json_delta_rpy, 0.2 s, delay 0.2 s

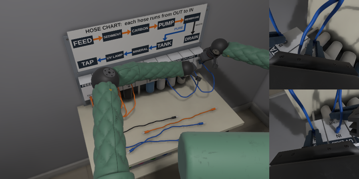R 860 -471 992, 50 3 -86, -7 100 0, 11. L 854 -386 928, 53 -47 -71, -6 81 -59, 11. Camera -41 217 1827, 68 -18 -71, -28 -96 -3

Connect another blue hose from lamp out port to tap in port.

{"right": {"position": {"x": 7.5, "y": 0.7, "z": -0.1}, "rotation": {"roll": 0.1, "pitch": 0.1, "yaw": 0.2}, "grip": 0.00}, "left": {"position": {"x": 7.4, "y": 0.3, "z": 0.1}, "rotation": {"roll": -0.1, "pitch": -0.1, "yaw": 0.0}, "grip": 0.00}}
